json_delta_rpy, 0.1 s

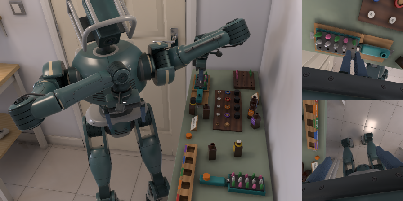R 288 20 242, 0 0 -100, 0 -100 0, 110. L -111 458 85, -2 0 -100, 90 -43 -2, 10. Base. Camera 1098 -28 952, -78 14 -61, 23 97 -7

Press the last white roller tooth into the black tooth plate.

{"left": {"position": {"x": -0.3, "y": 0.0, "z": -1.4}, "grip": 0.06}}
